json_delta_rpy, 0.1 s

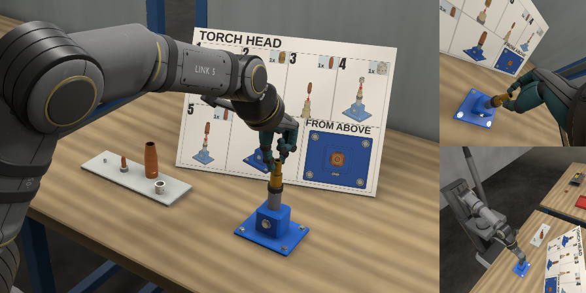R 556 -124 154, 0 -1 -100, 97 -25 0, 9, tips 10 24 104, 15 54 106, 5 37 56. Base. Camera -166 -500 660, 71 49 -51, 57 -82 2

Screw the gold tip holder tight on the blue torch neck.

{"arm": {"grip": 0.03, "thumb": {"thumb_x": -1.1, "thumb_y": 2.3, "thumb_z": 0.1}, "index": {"index_x": 1.4, "index_y": -1.5, "index_z": 0.1}}}
